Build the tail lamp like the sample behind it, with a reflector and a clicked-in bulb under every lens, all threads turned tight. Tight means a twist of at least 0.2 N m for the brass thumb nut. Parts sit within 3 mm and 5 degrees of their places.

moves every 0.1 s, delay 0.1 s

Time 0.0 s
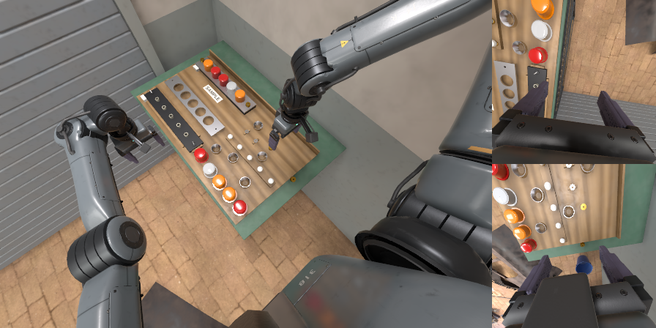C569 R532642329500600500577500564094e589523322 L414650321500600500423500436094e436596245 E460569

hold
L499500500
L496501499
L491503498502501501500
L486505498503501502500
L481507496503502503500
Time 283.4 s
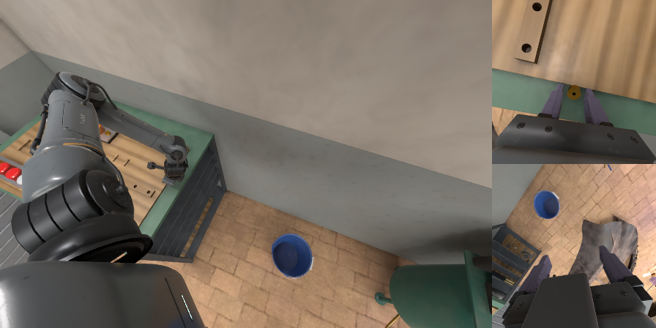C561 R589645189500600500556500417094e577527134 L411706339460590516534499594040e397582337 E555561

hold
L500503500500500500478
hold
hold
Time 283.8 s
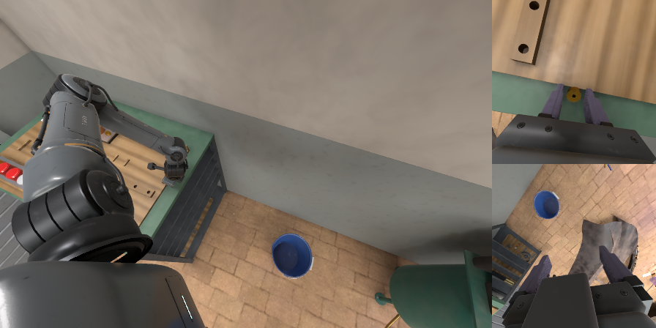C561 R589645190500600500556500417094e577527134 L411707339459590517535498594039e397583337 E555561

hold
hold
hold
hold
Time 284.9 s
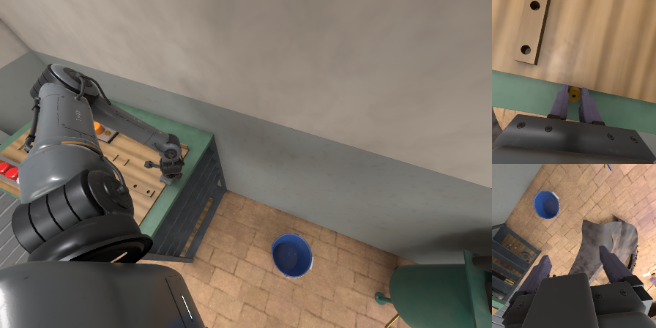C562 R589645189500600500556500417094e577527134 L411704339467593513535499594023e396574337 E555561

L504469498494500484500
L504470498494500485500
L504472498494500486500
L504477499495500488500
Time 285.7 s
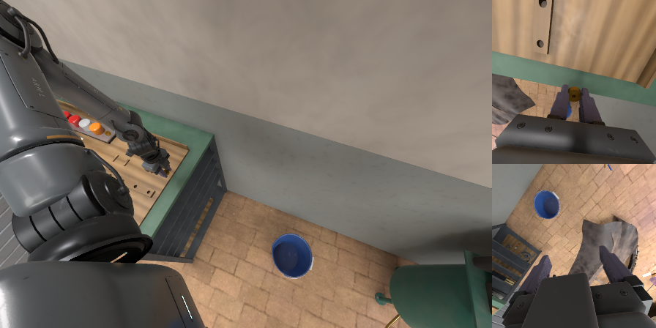C561 R589645189500600500556500417094e577527134 L414684338500600500535500594023e396541331 E555561

hold
hold
L499500500
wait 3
B499503504
B495510514
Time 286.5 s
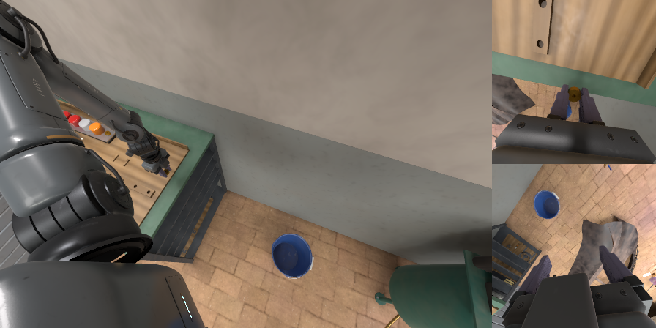C561 R589645190500600500556500417094e577527134 L413684338500600500534500594023e396541332 E555561

B489520529
B483530543
B478538554
B475543563
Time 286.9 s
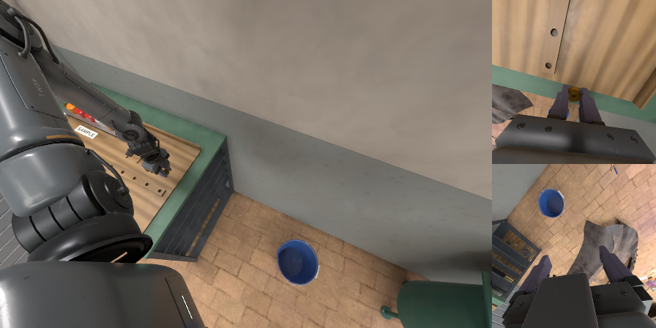C561 R588644197500600500559500419094e577526141 L408684340500600500532500595023e390541334 E555561

B473546568
B472547569
B472546567
B475542562
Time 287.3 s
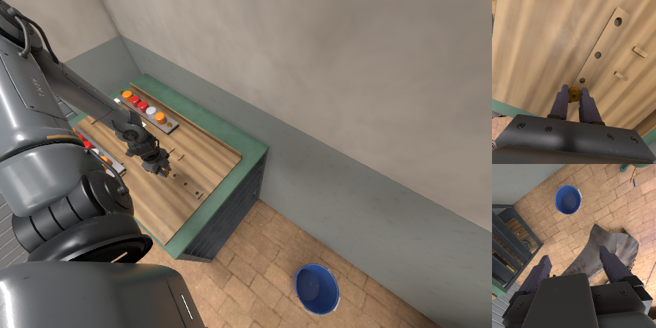C561 R590642202500600500559500420094e581523146 L409681343500600500531500595023e392538336 E555561

B479536553
B484528542
B489519529
B495509514
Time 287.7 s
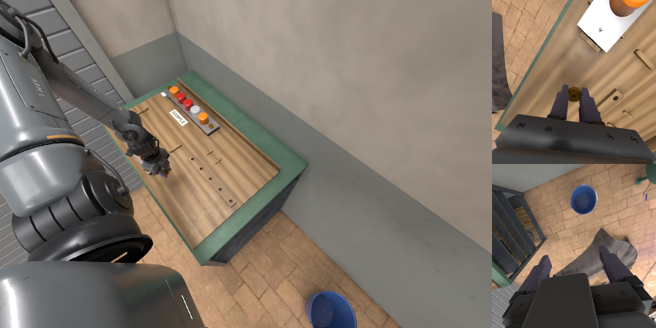C562 R587647193500600500558500418094e577528137 L408686337500600500533500595023e391543330 E556561

hold
hold
hold
hold
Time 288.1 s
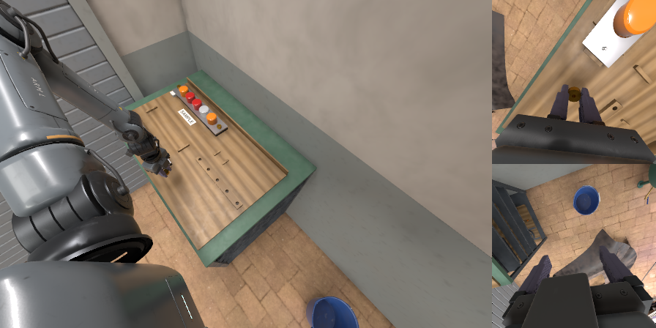C561 R593645191500600500558500418094e582526135 L415684336500600500533500595023e397541329 E555561

hold
hold
L493500508500493500500
L487500517500486500500
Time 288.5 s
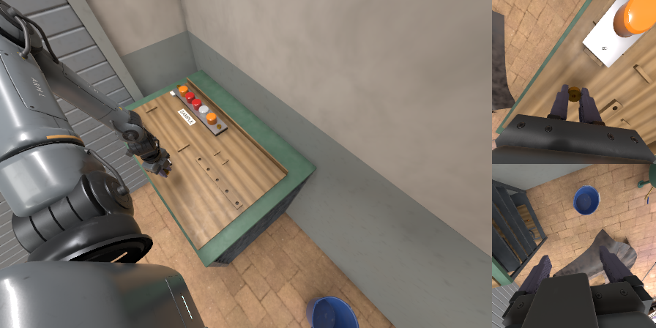C561 R593645191500600500558500418094e582526135 L415684336500600500533500595023e397541329 E555561

L484499520500483500500
L483499520500483500500
L483500521500482500500
L484500521500482500500
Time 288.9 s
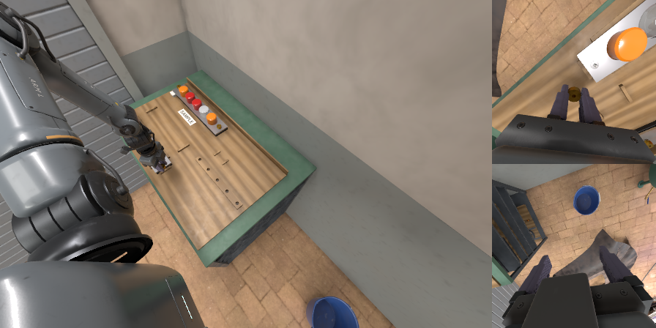C561 R593645191500600500558500418094e582526135 L408684344500600500509500600023e396541328 E555561

L485500518500484500500
L487500515500487500500
L491500511500490500500
L494500508500494500500
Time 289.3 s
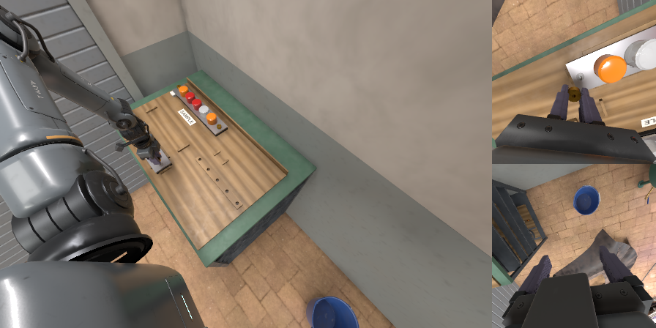C561 R593645191500600500558500418094e582526135 L401684352500600499484501599023e395542328 E555561

L496500505500497500500
L498500502501498500500
L499500501
hold
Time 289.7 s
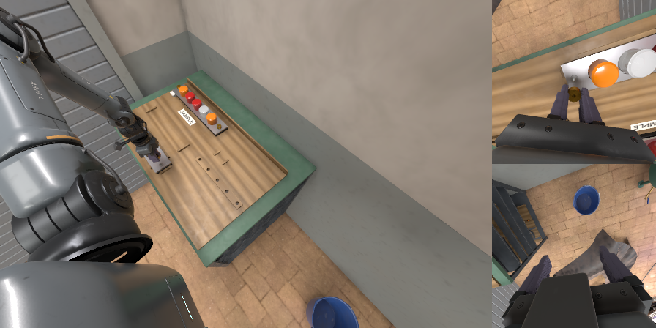C561 R593645191500600500558500418094e582526135 L399684355500600500478500597023e395543328 E555561

hold
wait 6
L501499500
hold
L501500500
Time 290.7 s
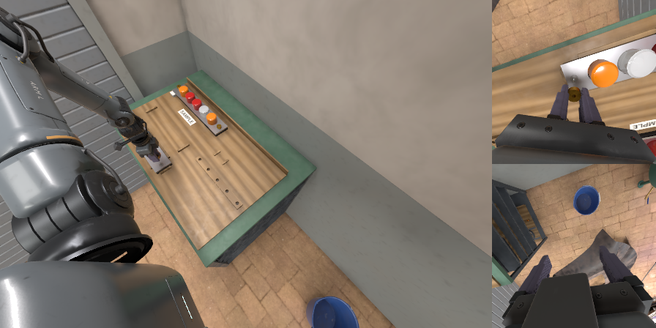C561 R593645191500600500558500418094e582526135 L399684355500600500478500597023e395543328 E555561

hold
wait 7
L497509499
L495517499
L496517499
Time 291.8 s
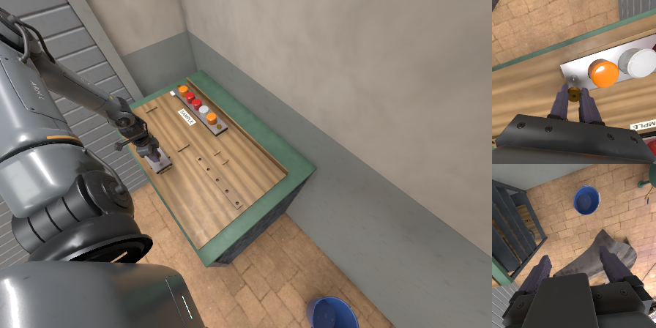C561 R593645191500600500558500418094e582526135 L399685355500600500478500597023e395544329 E555561

L499513500
L500511500
L500509500
L499507500
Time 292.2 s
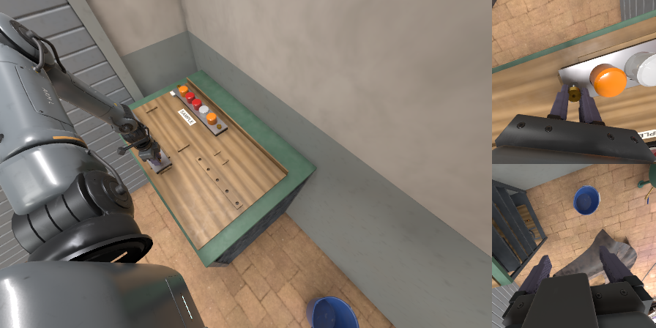C561 R593645191500600500558500418094e582526135 L398692354500600500478500597023e394550330 E555561

L499506500
L500507500
L500508500
L500509500
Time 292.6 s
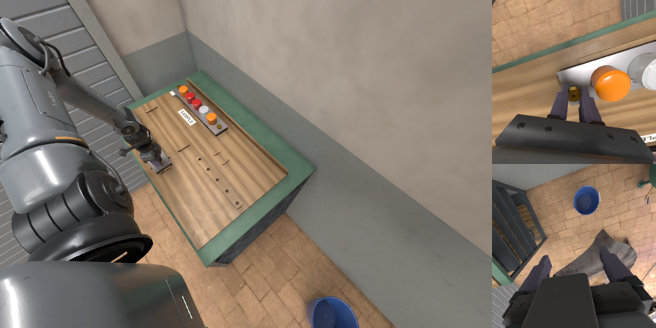C561 R593645191500600500558500418094e582526135 L398694354500600500478500597023e394552331 E555561

hold
L501508500
hold
L501506500
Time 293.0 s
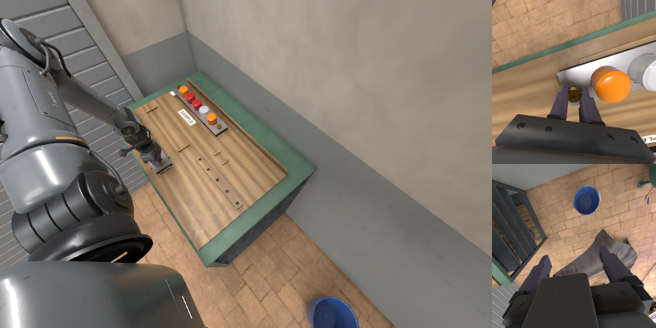C561 R593645191500600500558500418094e582526135 L398695354500600500478500597023e394553331 E555561

L501497500
L501487500
L501479501
L501478501500499500500
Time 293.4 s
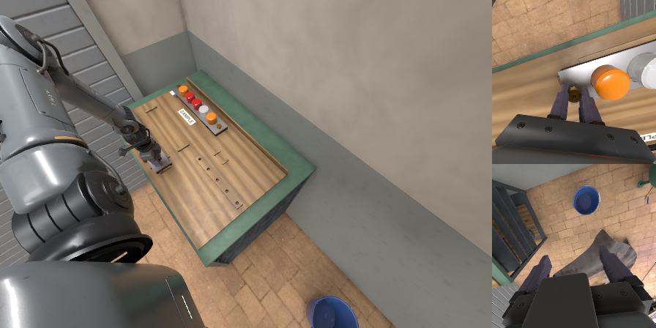C561 R593645191500600500558500418094e582526135 L398692354500600500478500597023e394550330 E555561

L501485500499494500500
L501491500499489500500
L502494501500486500500
L501495501500485500500
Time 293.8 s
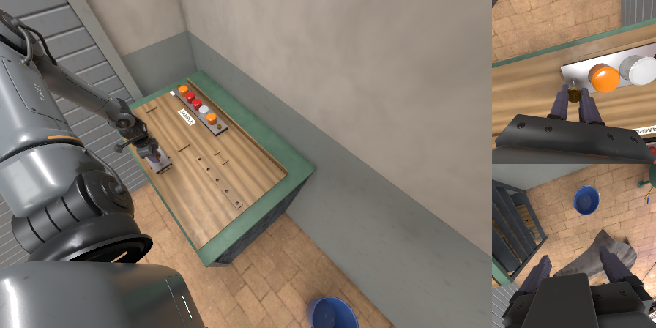C561 R593645191500600500558500418094e582526135 L398685354500600500469500595023e394544328 E555561

L501497500500487500500
L502498501500490500500
L501499501500495500500
hold
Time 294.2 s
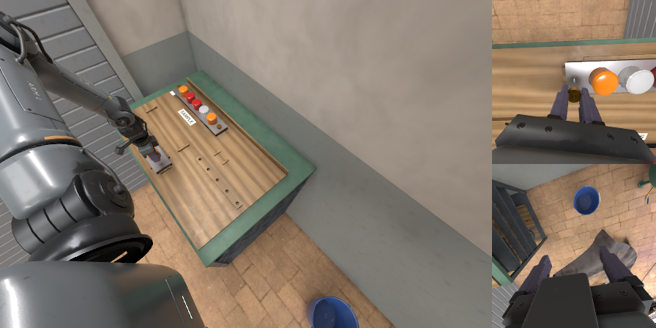C561 R593645191500600500558500418094e582526135 L399684355500600500451500587023e394543327 E555561

hold
hold
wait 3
L507501491500493500500
L514502482500486500500
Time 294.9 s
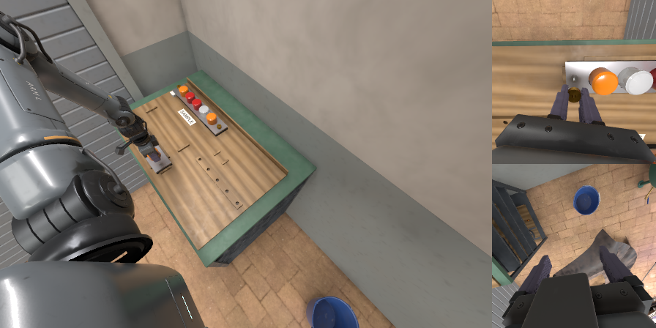C561 R593645191500600500558500418094e582526135 L399684354500600500449500586023e394543327 E555561

L517506478500483500500
L517511479500484500500
L516518481500488500500
L514524484500493500500
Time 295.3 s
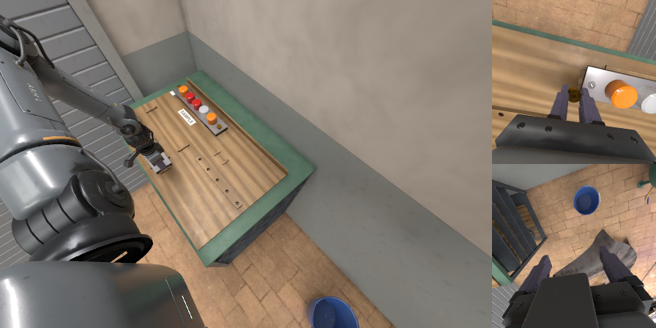C561 R593645191500600500558500418094e582526135 L407688345500600500430500571023e393545327 E555561

L509524490
L504521495
L501515498
L500510499
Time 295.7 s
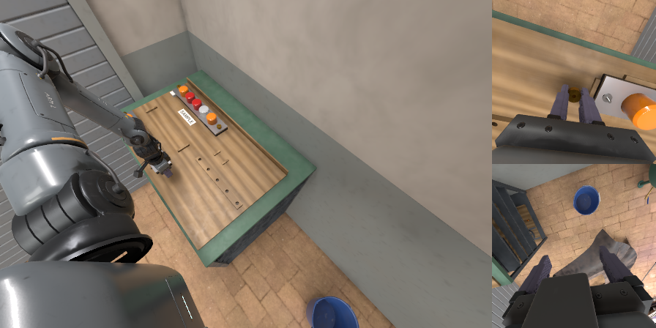C561 R593645191500600500558500418094e582526135 L410698341500600500427500568023e393554330 E555561

L500505500
hold
hold
L500502501
L500506502
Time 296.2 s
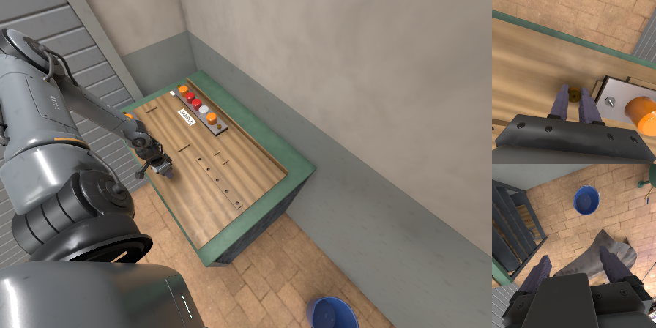C561 R593645191500600500558500418094e582526135 L410700341500600500427500568023e393557331 E555561

L500507501
L500507500
L500507500
L500507500
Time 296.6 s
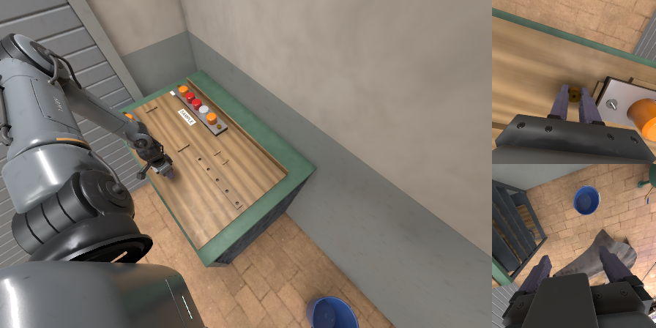C561 R593645191500600500558500418094e582526135 L410702342500600500427500568023e393560332 E555561

L500504500
hold
L500500500
hold
L500500500500500500517
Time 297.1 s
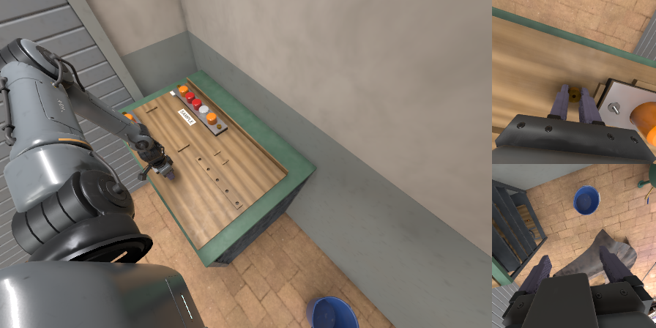C561 R593645191500600500558500418094e582526135 L410704342500600500427500568023e393561332 E555561

hold
hold
hold
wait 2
L500499500
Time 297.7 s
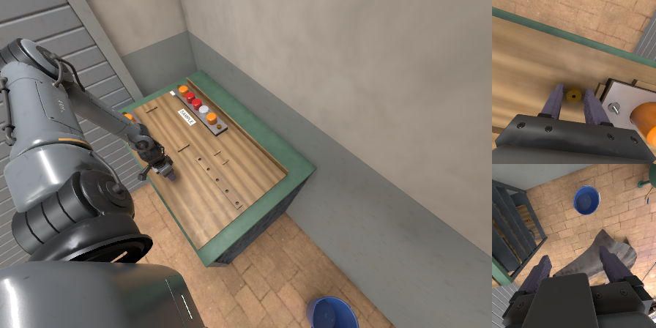C561 R593645191500600500558500418094e582526135 L410704342500600500427500568040e393561332 E555561

L500492500
L500484500
L500483500
L500487499
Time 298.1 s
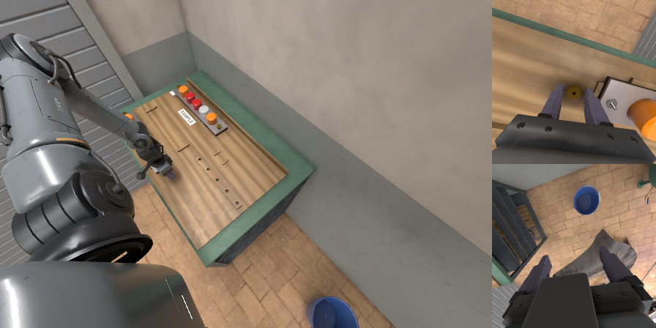C561 R593645191500600500558500418094e582526135 L410701342500600500427500568040e393558331 E555561

L500494499
L500499498
L500501499
hold
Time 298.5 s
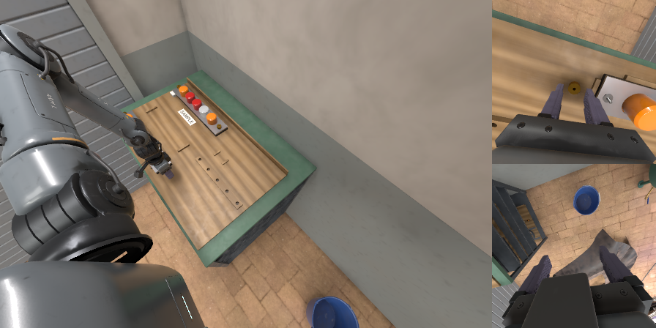C561 R593645191500600500558500418094e582526135 L410697341500600500427500568040e393555330 E555561

hold
hold
hold
L500509501
L500517502
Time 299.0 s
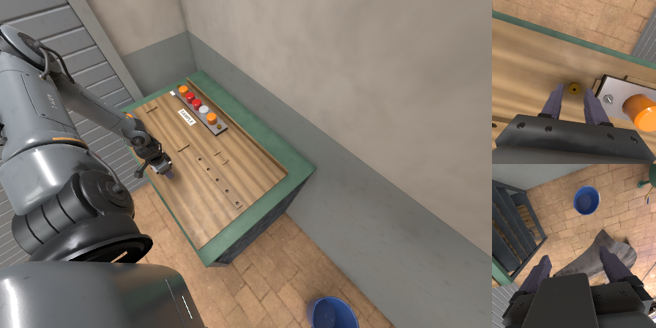C561 R593645191500600500558500418094e582526135 L410698341500600500427500568040e393555331 E555561

L500516501
L500511500
L500506500
hold
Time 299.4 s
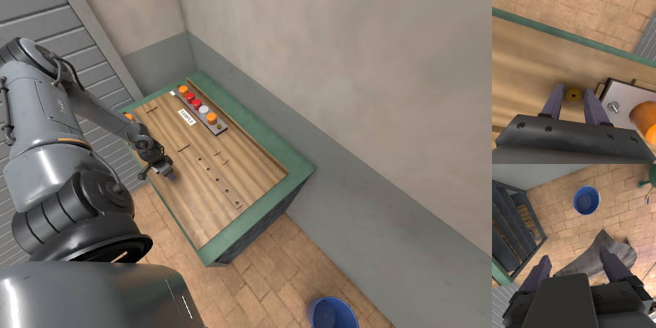C561 R593645191500600500558500418094e582526135 L410704342500600500427500568040e393561332 E555561

L500500501
L500500501500500500478
hold
hold
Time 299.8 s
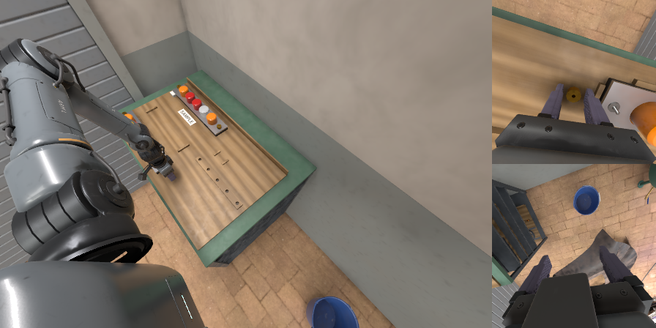C561 R593645191500600500558500418094e582526135 L410704342500600500427500568040e394562332 E555561

hold
hold
hold
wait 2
L499488500
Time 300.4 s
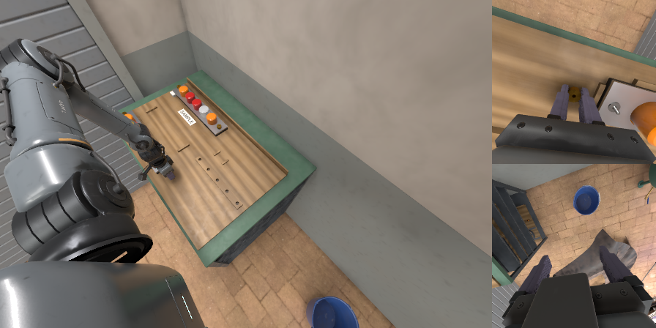C561 R593645191500600500558500418094e582526135 L410704342500600500427500568023e394562332 E555561

L498475502
L494465508
L490462512
L486468517
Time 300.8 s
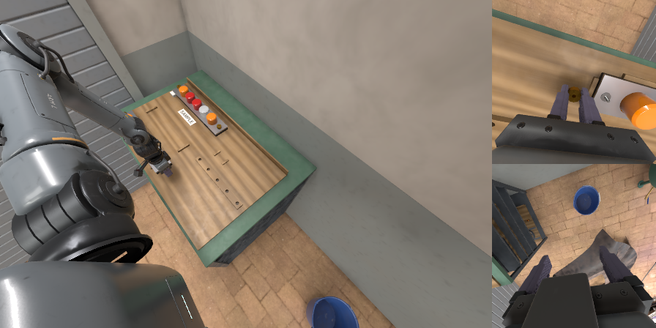C561 R593645191500600500558500418094e582526135 L409695343500600500427500568023e393552330 E555561

L484478520
L485488518
L488494515
L491498511
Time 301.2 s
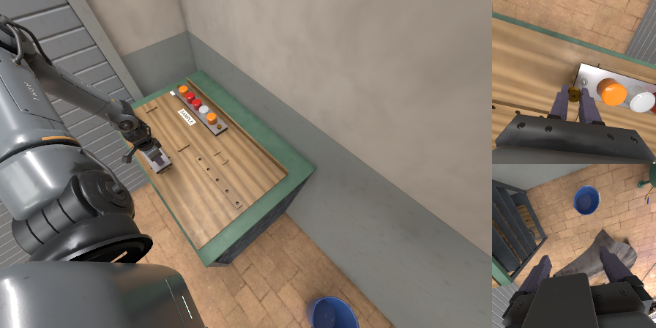C561 R593645191500600500558500418094e582526135 L403684351500600500427500568023e393543327 E555561

L494499507
L496500505
L498500503
L499500502
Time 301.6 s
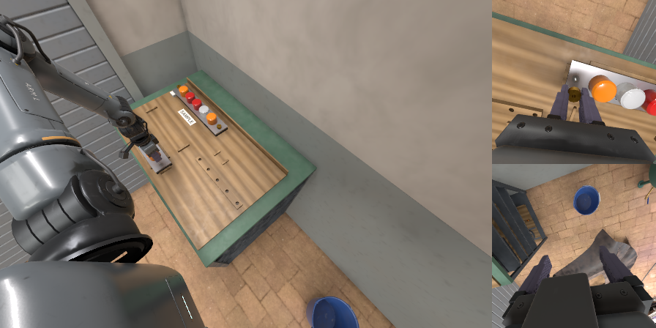C561 R593645191500600500558500418094e582526135 L400684355500600500427500568023e393543327 E555561

hold
hold
hold
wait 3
L498510499
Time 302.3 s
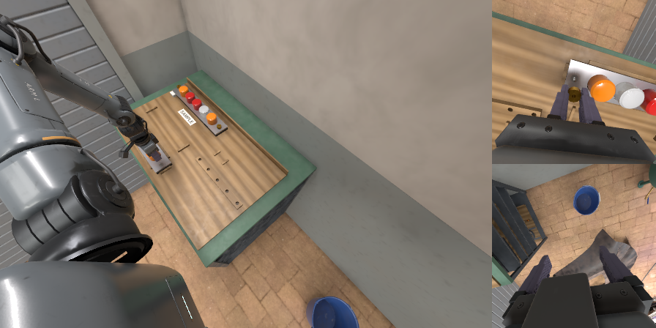C561 R593645191500600500558500418094e582526135 L399684355500600500427500568023e393544327 E555561

L497519498
L498519497
L499514499
L500511500
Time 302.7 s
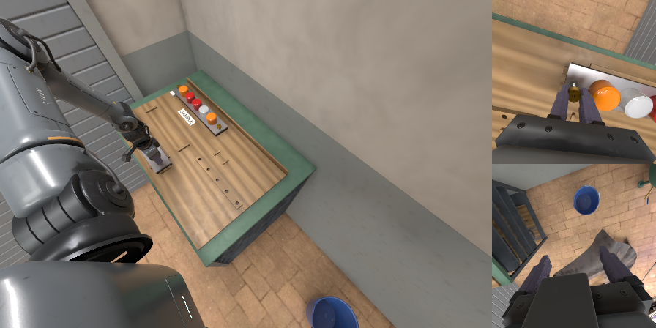C561 R593645191500600500558500418094e582526135 L398691354500600500427500568023e393549329 E555561

L500509500
L500507500
L500506500
L500507500
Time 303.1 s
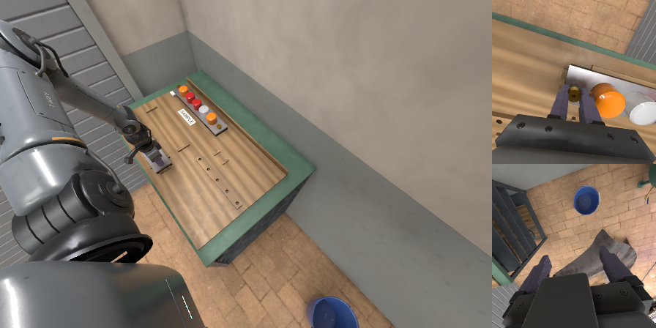C561 R593645191500600500558500418094e582526135 L398694354500600500427500568023e393553330 E555561

L500508500
L500505500
L500502500
hold
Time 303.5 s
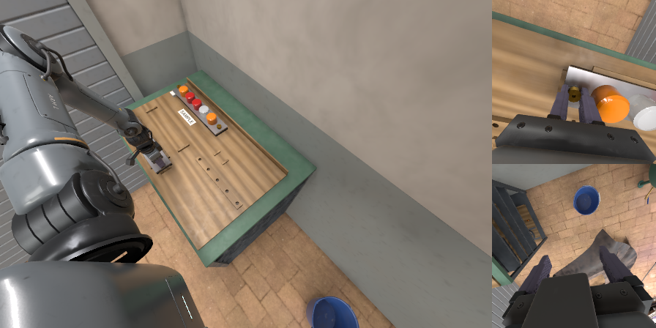C561 R593645191500600500558500418094e582526135 L398697355500600500427500568023e393555331 E555561

hold
L500501500500522500500
L500501500500544500500
L500501500500551500500
L500501500500553500500
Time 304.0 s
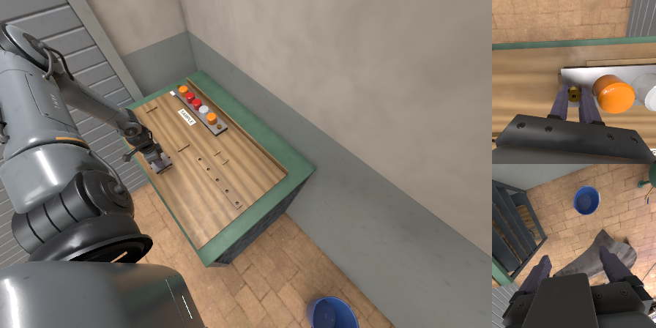C561 R593645191500600500558500418094e582526135 L398697354500600500462500592023e394555331 E555561

L500501500500553500500
L500501500500552500500
L500501500500552500500
L500501500500553500500
